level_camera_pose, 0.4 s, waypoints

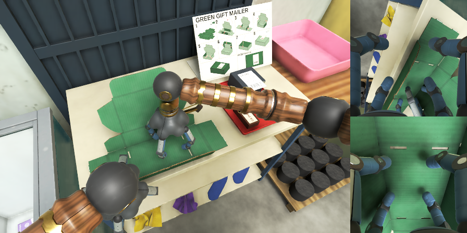R -21 677 417, 0 100 0, -37 0 -93, 93, tips 0 -57 179, 56 0 179, 0 56 179, -57 0 179. L -153 603 200, -18 94 28, -98 -17 -7, 103, tips 0 62 179, 61 0 179, 0 -61 178, -62 0 178. Base. Camera 1530, 0 78 62, 100 0 0
R495669354500600500463500407093t500500500i500500500m500500500r500500500 L462651300482594528402483493103t500500500i500500500m500500500r500500500 B500500500

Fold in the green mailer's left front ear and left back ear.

R495669353499600500462499407093 L453652301484598514421496439103
